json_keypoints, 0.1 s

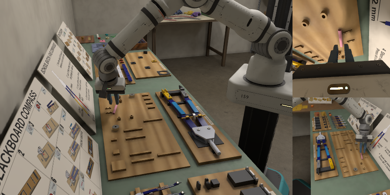R 464 -492 48, -36 -21 -91, 51 -86 0, 16. Base. Camera 1147 132 511, -74 -50 -44, -55 83 -1
{"arm": {"points": [507.4, -466.7, 156.9, 454.8, -476.4, 47.9, 473.3, -507.7, 47.8]}, "base": [0.0, 0.0, 0.000]}

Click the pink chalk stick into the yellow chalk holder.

{"arm": {"points": [506.7, -466.5, 155.8, 454.3, -476.3, 46.8, 472.8, -507.5, 46.7]}}
